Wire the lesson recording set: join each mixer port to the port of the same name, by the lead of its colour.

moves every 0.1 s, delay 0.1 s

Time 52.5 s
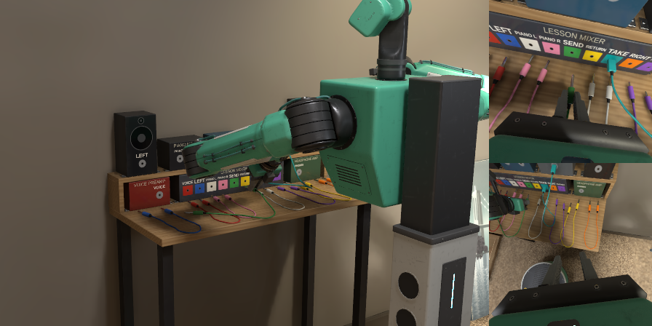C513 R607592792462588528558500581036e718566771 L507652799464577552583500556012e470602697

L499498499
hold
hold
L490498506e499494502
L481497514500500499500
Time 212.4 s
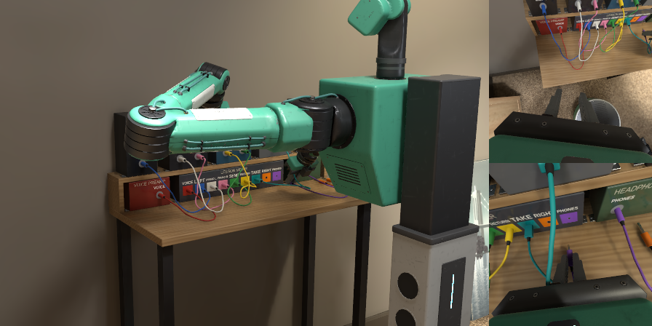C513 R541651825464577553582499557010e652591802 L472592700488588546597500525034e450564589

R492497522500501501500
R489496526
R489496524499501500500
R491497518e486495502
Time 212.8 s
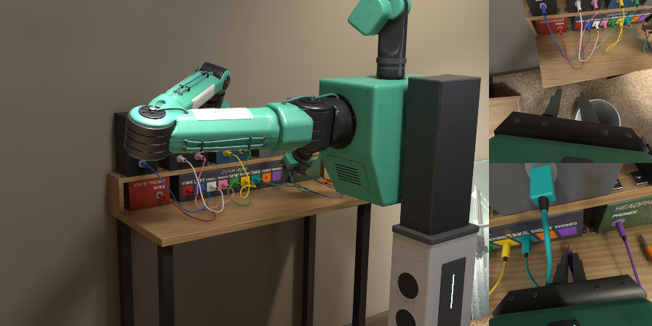C513 R537650834464577553583500556010e649591802 L472592700488588545597500525034e450564589

R494498512
R496498509
R497499506
hold
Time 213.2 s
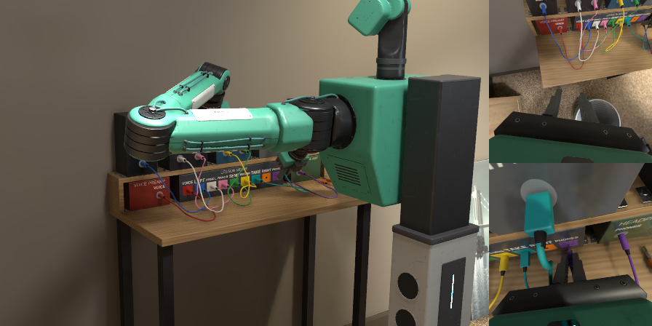C513 R534650839465577553583500555010e645589802 L472592700488588546597500525034e450564589

hold
R499499501500500500500
hold
R500499500
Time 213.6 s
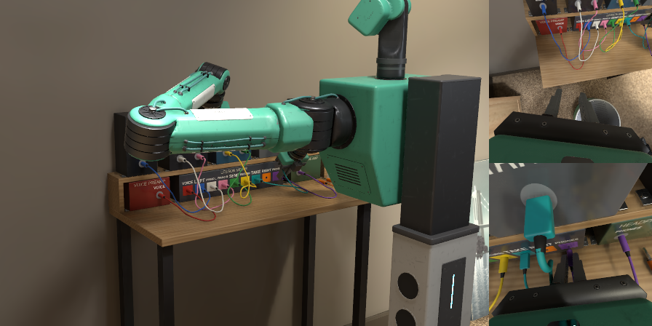C513 R533650839465577553583500555010e645589802 L472592700488588546597500525034e450564589

hold
hold
hold
hold
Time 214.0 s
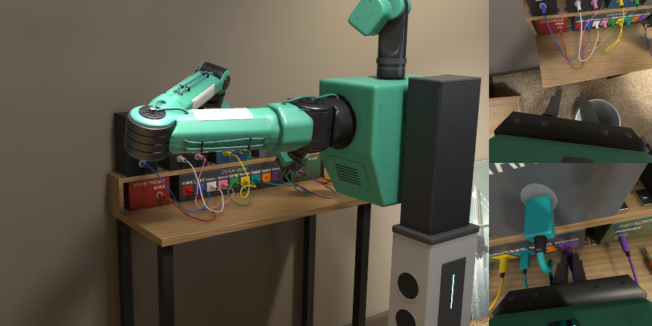C513 R533650839465577553583500555010e644589802 L472592700488588546597500525034e450564589

R498499503
R496499506
R496499507
R495499507
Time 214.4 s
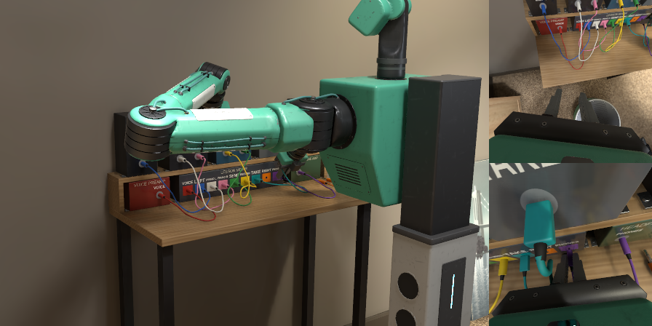C513 R533650840465577553583500555010e644589802 L472592700488588546597500525034e450564589

R494499509
R493499510
R495499509
hold
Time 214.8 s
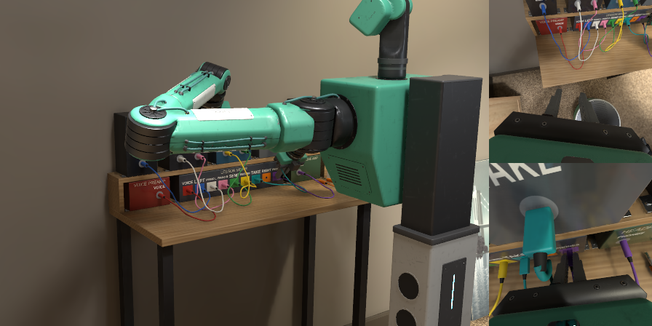C513 R532650841465577553583500556010e642590802 L473592700488588546597500525034e450564589

R495499508
hold
hold
hold
hold
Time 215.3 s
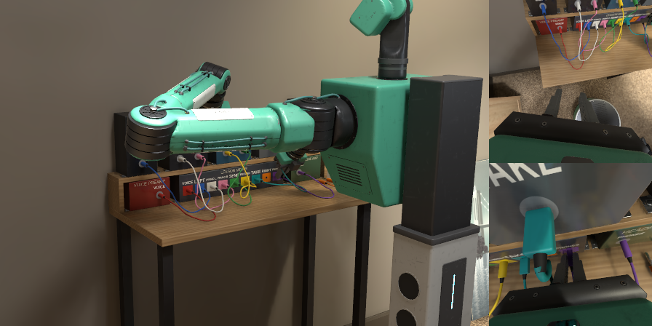C513 R532650841465577553583500556010e642590802 L472592700488588546597500525034e450564590

R499499502
R502499498
R502499496
hold
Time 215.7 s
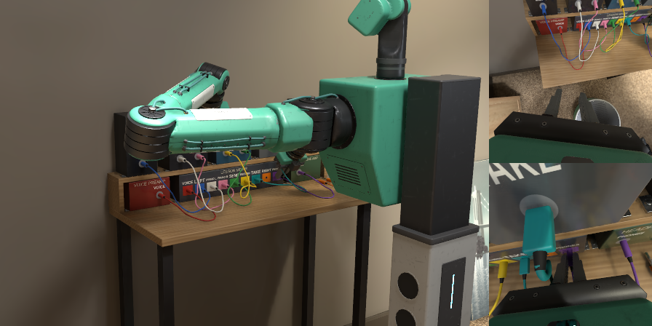C513 R532650841464576554583500555010e643590802 L472592700488588545597500525034e450564590

hold
hold
hold
R501499499500500500500
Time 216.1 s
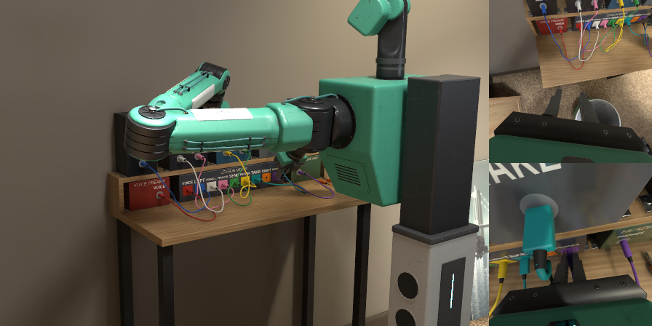C513 R532650841464576554583500555010e643590802 L472592700488588545597500525034e450564589

hold
hold
hold
R502499499499500500524
hold
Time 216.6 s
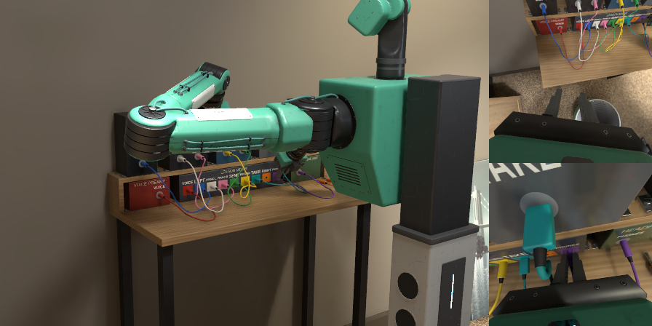C513 R532650841464576555583500555010e644590802 L472592700488588546597500525034e450564589

hold
hold
R501498499
R506489492498500499500
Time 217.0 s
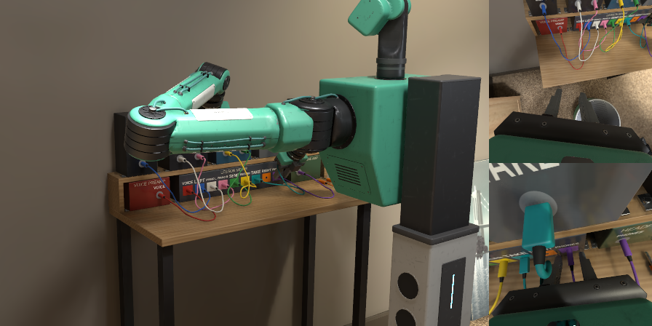C513 R532650841464576554583500555034e644590802 L472592700488588546597500525034e450564589

R511478484
R515468477
R518461473
R520459472e518481502
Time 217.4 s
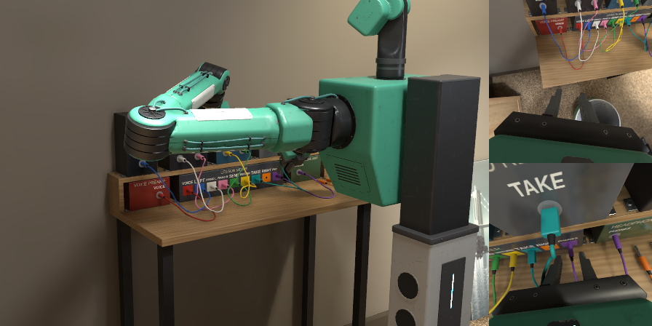C513 R536642835464577553583500555034e649587803 L472592700488588545597500525034e450564589

R520460472e517478502
R520459472
R521461474
R525477491500499500500
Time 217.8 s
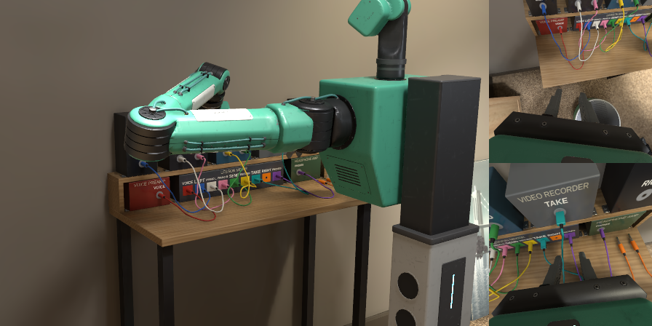C513 R544624823464577553583500556034e657578803 L472592700488588546597500525034e450564589

R530500513500498500500
R530516529500498500500
R528523535500498500500e527503492
R526526536500497500500
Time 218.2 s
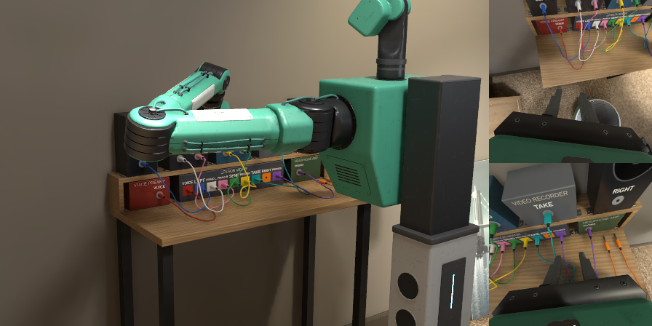C513 R556621827463577553582500557034e670577801 L472592700488588546597500525034e450564589

R525526536500497500500
R525526536500497500500
R525525535501498500500
R523522531501498500500
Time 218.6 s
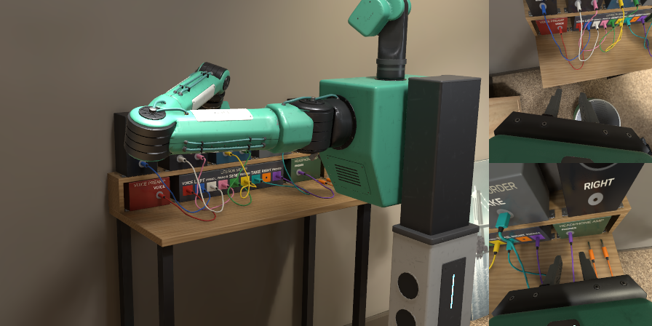C513 R567633843461577551579500561034e679579797 L472592700488588546597500525034e450564589

R518517525e506501497
R511510514500499500500
R504504505
R501501500
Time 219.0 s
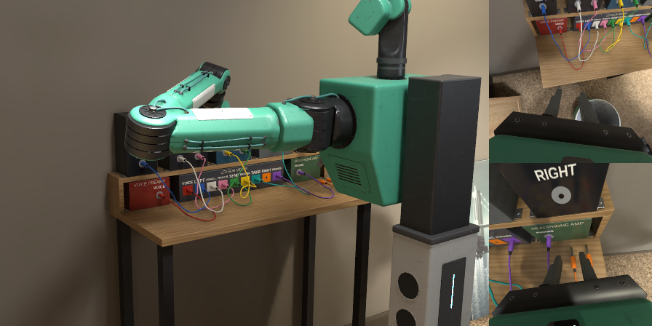C513 R575642854460577550578500563034e683580796 L472592700488588545597500525034e450563589

hold
hold
R501509498
R501520497
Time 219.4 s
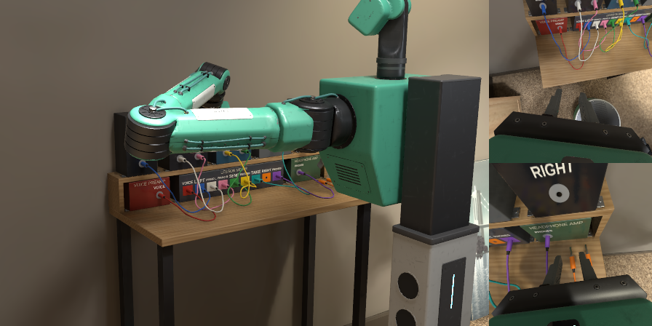C513 R575642854460577550578500563034e683581795 L472592700488588545597500525034e450564589

R501527497
R501527498
R501523498
R501517498
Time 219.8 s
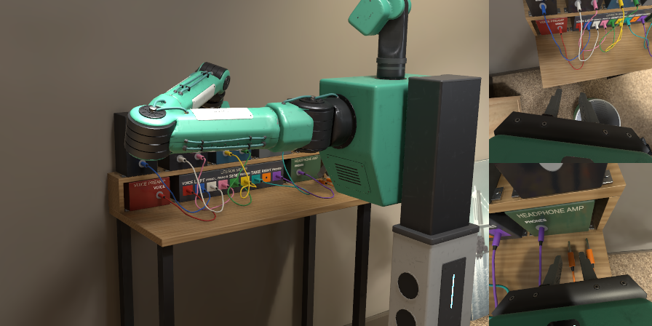C513 R575653854460577550578500563034e682585795 L472592700488588545597500525034e450564589

R501509498
R501503499
R500500500
hold
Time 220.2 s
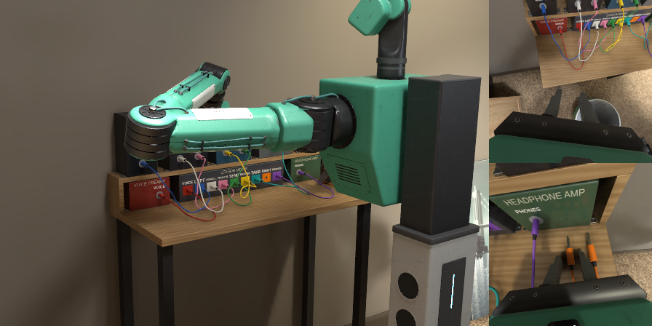C513 R575658853460577550578500563034e681588795 L472592700488588545597500525034e450564589

hold
hold
R501499499500500500466
hold
hold
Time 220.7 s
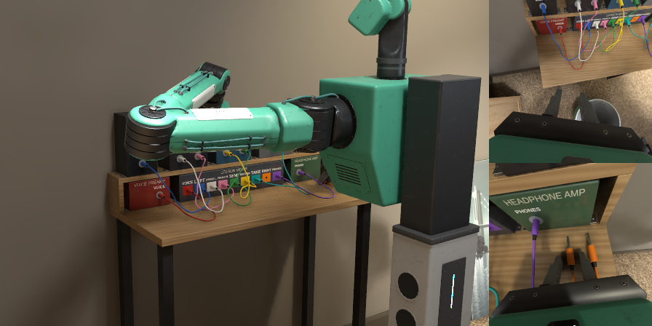C513 R575658853460577550578500563033e681588795 L472592700488588545597500525034e450564589

hold
hold
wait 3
R505494495
R512486486e514490496
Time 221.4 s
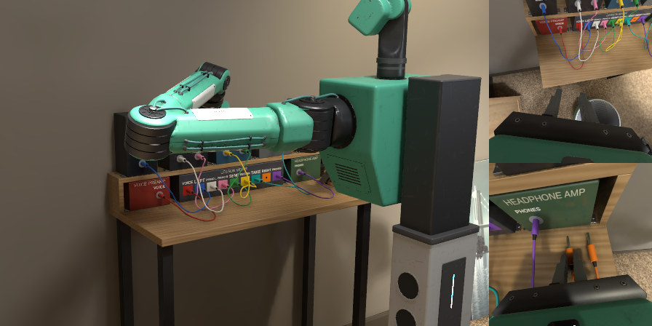C513 R575658853460577550578500563012e681588795 L472592700488588545597500525034e450564589

R515474479
R513463477
R502460475
R486467470500501500500
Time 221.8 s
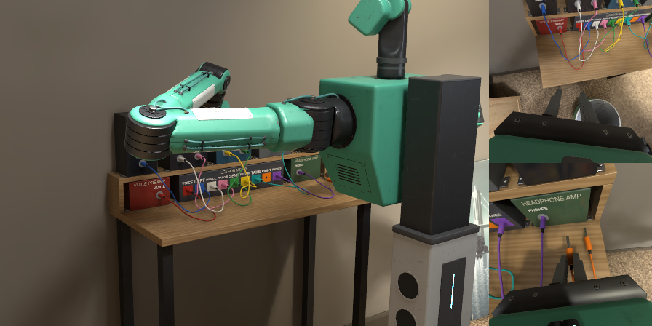C513 R580648846460577550578500563012e689582792 L472592700488588546597500525034e450564589

R474473466500502500500
R470477464500502500500e477497512
R474476463500502500500
R479471463
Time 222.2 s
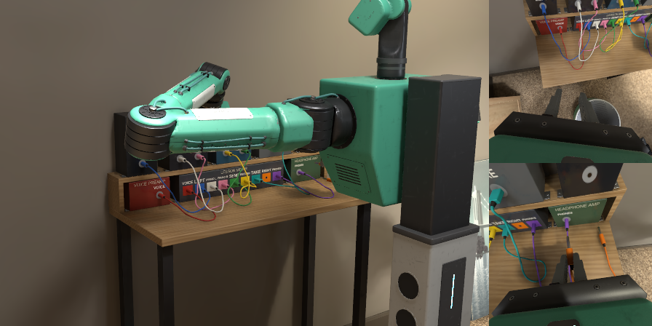C513 R571635832461577551579500561012e685580795 L472592700488588545597500525034e450564589

R487465464499501500500
R497460468499502500500
R498462468
R491470465500501500500e479489508
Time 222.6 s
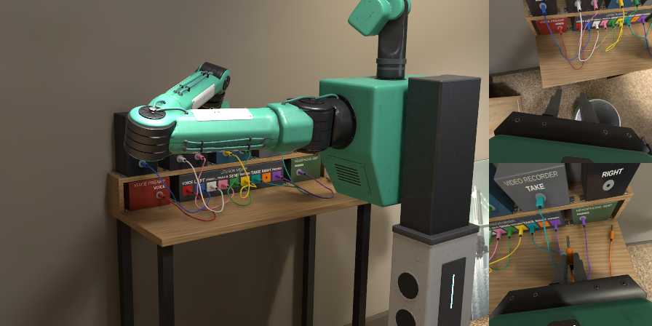C513 R565620816462577552581500559012e679577798 L472592700488588546597500525034e450564589

R481482462500501500500e465494511
R472495461500502499500e452501513
R467509468e450508511
R467521481
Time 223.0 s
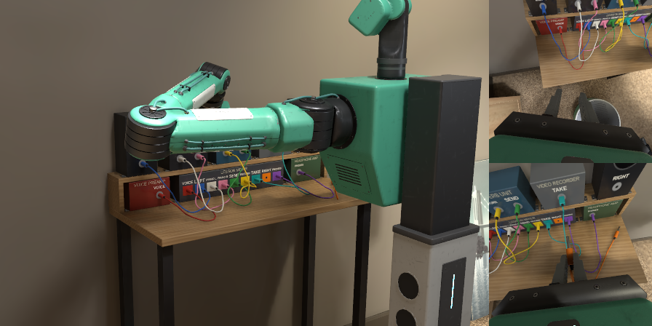C513 R557612800464577552582500557012e665575802 L472592700488588545597500525034e450564589

R472530496
R478535513
R483539524500500501500e491517498
R484540527
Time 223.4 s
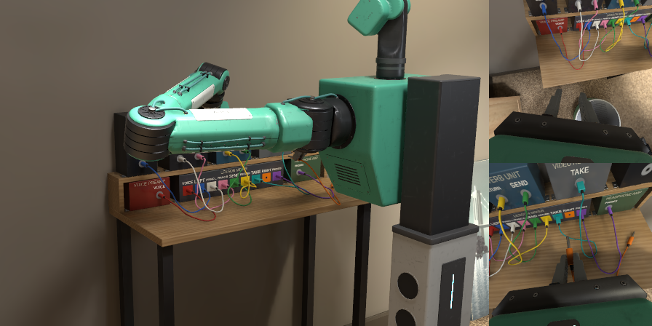C513 R544625798465577553582499557012e650582804 L472592700488588546597500525034e450564589

R484539527
R484539527
R485535525e488514497
R489529521e488511497
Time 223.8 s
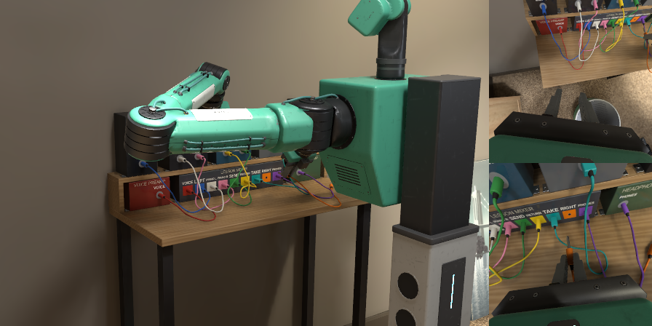C513 R536642810464577553582500557012e646590802 L472592700488588546597500525034e450564589

R493518514e492508498
R498508507
hold
R501498501
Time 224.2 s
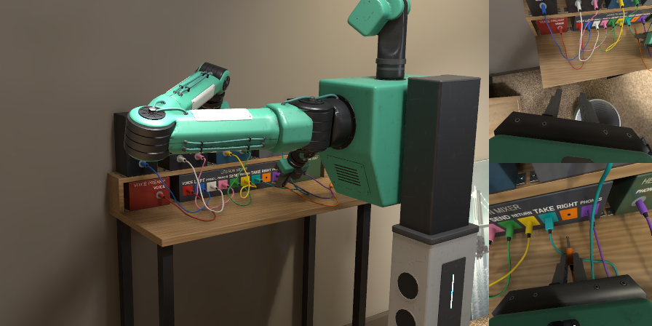C513 R532652816464577553582500557012e643593802 L472592700488588545597500525034e450564589

hold
hold
hold
R497497511
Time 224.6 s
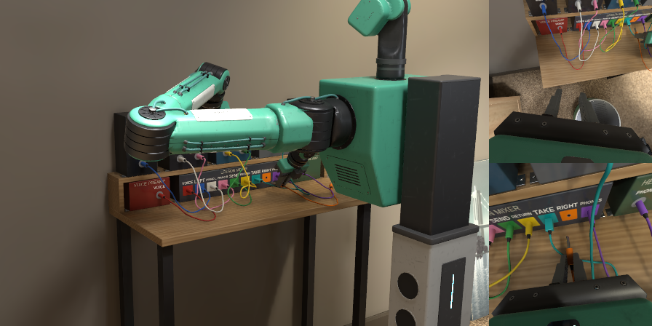C513 R532651816464577553582500557012e642593802 L472592700488588546597500525034e450564589

R493496522500501500500
R492496524
R492496521
R494497515e492495501
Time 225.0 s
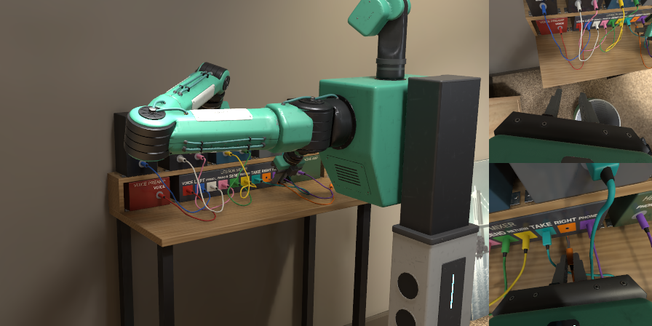C513 R528650825465577553583500556012e640592802 L472592700488588546597500525034e450564589

R496498509
R496498506
R497499504
R499499503
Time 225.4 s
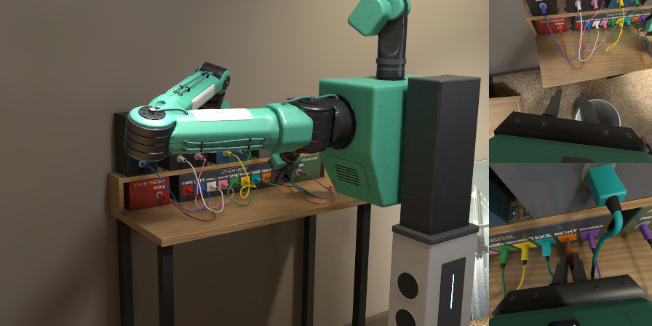C513 R526650829465577553583500556012e637591802 L472592700488588546597500525034e450564589

hold
hold
hold
R500499502
R498499505
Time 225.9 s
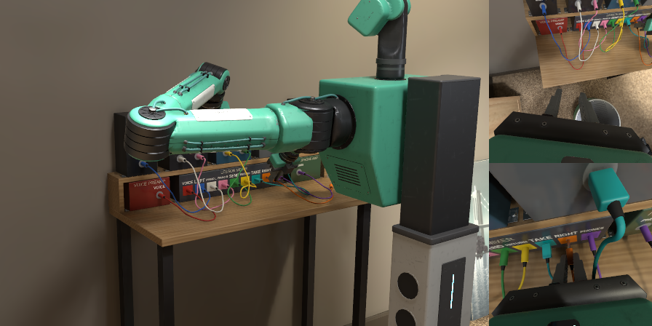C513 R525650830465577553583500556012e637591802 L472592700488588546597500525034e450564589

R496499507
R495499508501500501500
R495499508
R495499508
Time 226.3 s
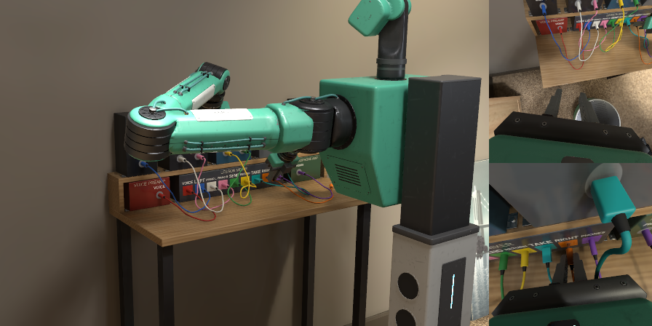C513 R524650832465577553583500556012e636591802 L472592700488588546597500525034e450564589

R494499511
R492499513
R492499514
R492499513
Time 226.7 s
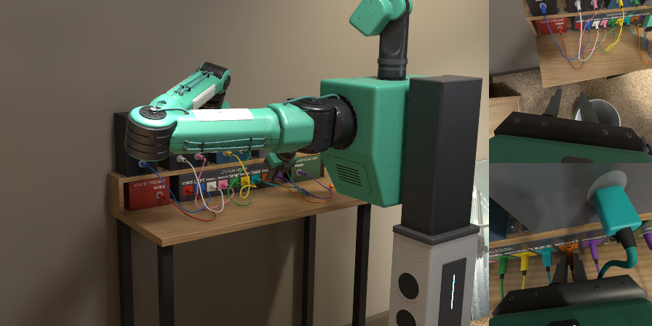C513 R523650834465578552583500556012e634591802 L472592700488588546597500525034e450564590

hold
hold
hold
R498498504
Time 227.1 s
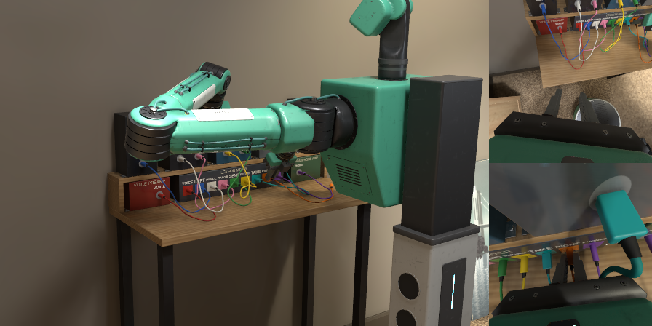C513 R522650834466579552583499556012e633591802 L472592700488588546597500525034e450564590

R501498500
R501498499
R501498499
hold
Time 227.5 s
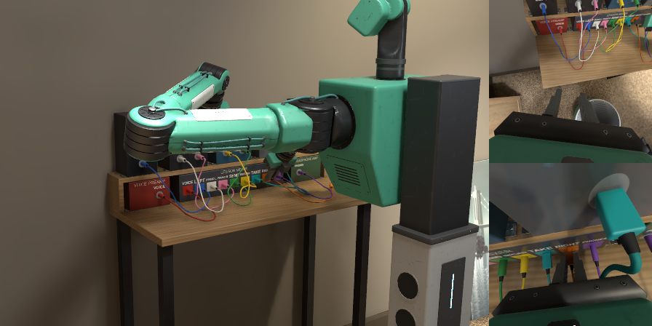C513 R522650834465577553583500556012e634592802 L472592700488588545597500525034e450564590

hold
R501498499500500501522
hold
hold
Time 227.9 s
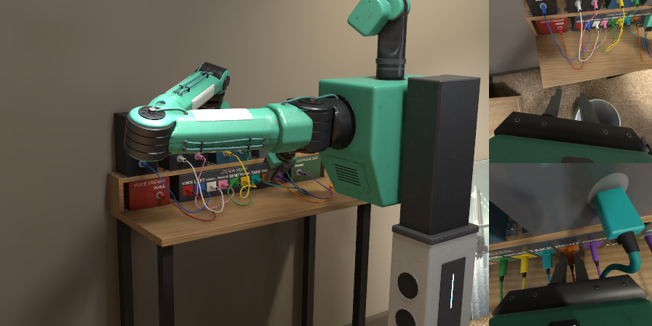C513 R522650834464577553583500556026e634592802 L472592700488588546597500525034e450564589

hold
R502498498
R507488491e504492502
R513475483
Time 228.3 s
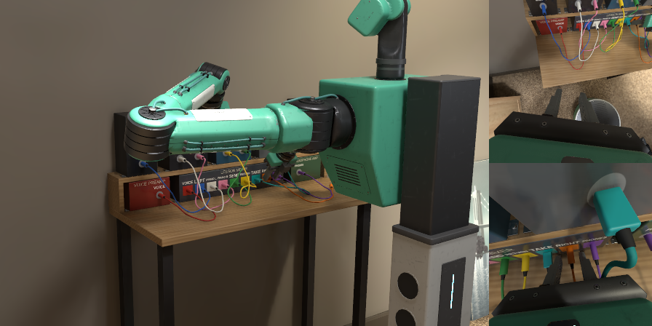C513 R523649833464577553583500556034e635592802 L472592700488588546597500525034e450564589

R517465476
R519460473
R520457471e515480504
R520458471e515478504
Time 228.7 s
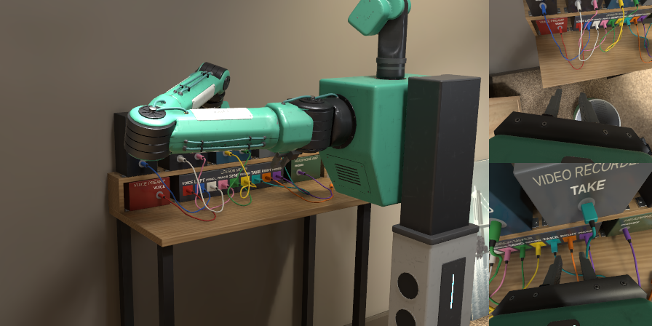C513 R530634823464577553583500556034e642585803 L472592700488588546597500525034e450564589

R521459471
R523460471500502499500
R531466472500507499500
R539477477500512500500
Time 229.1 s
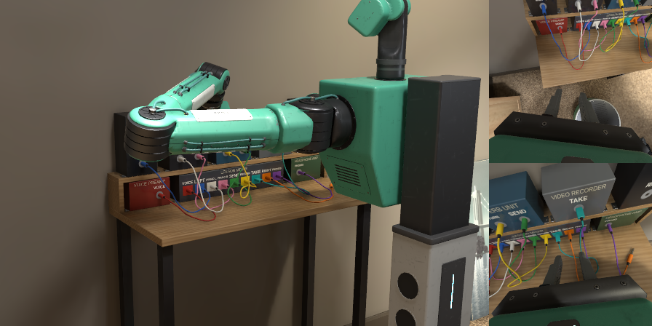C513 R540616810465577554584500554034e648577804 L472592700488588546597500525034e450564589

R543497496500516500500e519498498
R543516517500519500500e523503497
R538527530500519500500
R533530535500518499500
